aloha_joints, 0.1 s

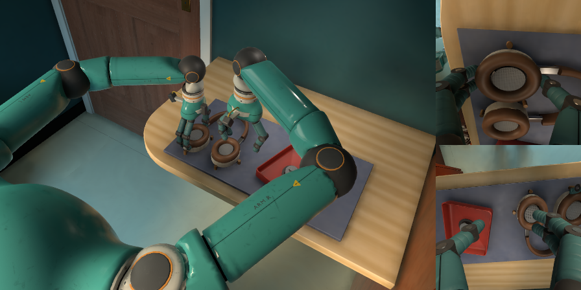R joints 124 63 -78 91 104 -94 -27, 553 -163 145, 0 0 -100, 12 99 0, 72, tips 0 -45 145, 12 44 146, -12 44 147. L joints 118 33 -75 66 -89 89 54, 597 4 49, 1 -1 -100, 100 -9 1, 87, tips 0 54 145, 12 -50 146, -12 -50 146. Torso joints 352. Base. Camera -68 -395 816, 62 30 -72, 46 -89 2
[2.054, 0.576, -1.317, 1.158, -1.545, 1.557, 0.934, 0.69, 0.000, 0.054, 0.145, 0.012, -0.050, 0.146, -0.012, -0.050, 0.146, 2.163, 1.099, -1.353, 1.581, 1.808, -1.642, -0.472, 0.57, 0.000, -0.045, 0.145, 0.012, 0.044, 0.146, -0.012, 0.044, 0.147, 0.352, 0.000, 0.000, 0.000]

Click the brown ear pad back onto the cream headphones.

[2.046, 0.575, -1.324, 1.159, -1.550, 1.551, 0.935, 0.57, 0.000, 0.016, 0.140, 0.012, -0.020, 0.144, -0.012, -0.022, 0.144, 2.164, 1.097, -1.353, 1.575, 1.808, -1.644, -0.475, 0.57, 0.000, -0.045, 0.145, 0.012, 0.043, 0.146, -0.012, 0.045, 0.147, 0.351, 0.000, 0.000, 0.000]
